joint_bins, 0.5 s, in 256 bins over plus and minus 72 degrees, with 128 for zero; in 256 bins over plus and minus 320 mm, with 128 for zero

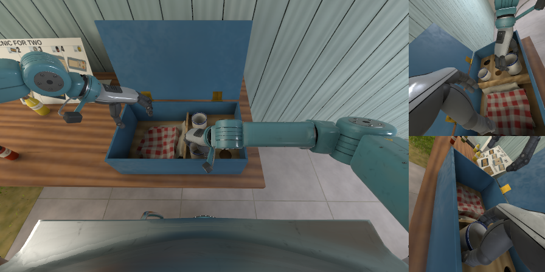R joints 62 24 -91 112 30 -62 45, 385 24 112, 4 -3 -100, 65 76 0, 59, tips 15 10 124, 21 83 125, 4 85 126. L joints 102 66 -110 118 91 -41 -6, 431 218 237, -1 0 -100, -57 82 0, 76, tips 15 -1 125, 21 -92 125, 5 -92 126. Torso joints 385. Base. Head 0 57. Camera 113 0 627, 54 0 -84, 0 -100 0

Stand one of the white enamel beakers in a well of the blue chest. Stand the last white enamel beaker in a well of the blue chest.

122 127 126 121 122 135 127 118 128 127 128 128 129 128 128 129 128 128 128 128 128 128 128 128 202 128 128 128 128 128 128 128 128 128 128 128 128 128 128 128
